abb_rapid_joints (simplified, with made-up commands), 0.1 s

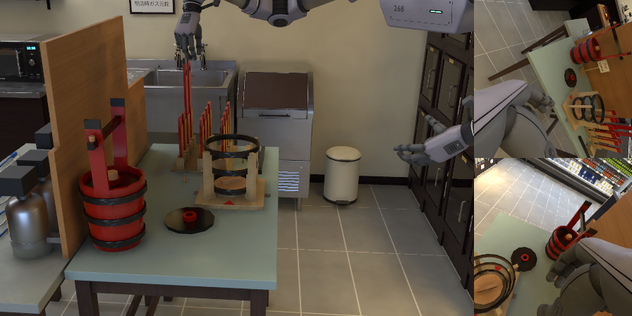R joints 26 63 82 78 -93 -33, 463 -596 492, -20 -4 -98, 84 50 -19, 32, tips 15 23 125, 23 70 125, 5 71 125, -11 40 66, -27 37 60. L joints -28 40 128 90 -60 55, 278 163 363, -29 -95 -9, -72 16 67, 96, tips 15 12 123, 26 -105 124, 5 -106 125, -16 -106 122, -40 -102 103. Torso joints 785. Base. Camera 1424 878 795, -57 -74 -37, -79 61 0
T_ROB_R: MoveAbsJ [25.9,62.7,81.8,78.2,-93.0,-32.9], v10, fine, tool0;
T_ROB_R: g_MoveTo 32.3;
T_ROB_R: Set_thumb [15.3,23.2,124.7];
T_ROB_R: Set_index [22.6,70.4,125.4];
T_ROB_R: Set_middle [5.0,70.5,125.4];
T_ROB_R: Set_ring [-11.3,40.2,66.0];
T_ROB_R: Set_little [-27.0,37.5,59.5];
T_ROB_L: MoveAbsJ [-28.0,40.1,128.0,89.7,-59.9,55.1], v10, fine, tool0;
T_ROB_L: g_MoveTo 96.0;
T_ROB_L: Set_thumb [15.1,12.0,123.1];
T_ROB_L: Set_index [25.9,-105.5,124.4];
T_ROB_L: Set_middle [5.0,-106.2,125.3];
T_ROB_L: Set_ring [-16.1,-106.3,121.7];
T_ROB_L: Set_little [-39.7,-102.1,103.2];
Set_torso [785.4];
Set_base [0.0,0.0,0.0];

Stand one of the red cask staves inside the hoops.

T_ROB_R: MoveAbsJ [25.8,62.8,81.8,78.3,-92.8,-33.0], v80, fine, tool0;
T_ROB_R: g_MoveTo 32.4;
T_ROB_R: Set_thumb [14.6,22.6,124.8];
T_ROB_R: Set_index [22.5,70.5,125.4];
T_ROB_R: Set_middle [5.0,69.9,125.3];
T_ROB_R: Set_ring [-11.5,40.2,65.5];
T_ROB_R: Set_little [-27.3,37.2,59.1];
T_ROB_L: MoveAbsJ [-27.9,39.9,128.0,89.7,-60.0,55.1], v400, fine, tool0;
T_ROB_L: Set_thumb [15.0,12.0,123.1];
T_ROB_L: Set_index [25.9,-105.4,124.4];
Set_base [-43.3,-48.0,3.9];
